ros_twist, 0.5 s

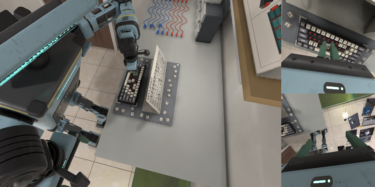R 344 -262 335, 0 0 -100, 0 -100 0, 110. L 374 253 86, 15 3 -99, 18 -98 -1, 14. Base. Camera 530 -233 770, -12 46 -88, 97 24 -1

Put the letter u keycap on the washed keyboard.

right_twist: {linear: {x: 0.000, y: 0.000, z: 0.000}, angular: {x: 0.00, y: 0.00, z: 0.00}}
right_gripper: {position: 0.110}
left_twist: {linear: {x: 0.022, y: -0.067, z: -0.026}, angular: {x: 0.00, y: 0.01, z: -0.30}}
left_gripper: {position: 0.009}
cmd_vel: {linear: {x: 0.000, y: 0.000}, angular: {z: 0.000}}
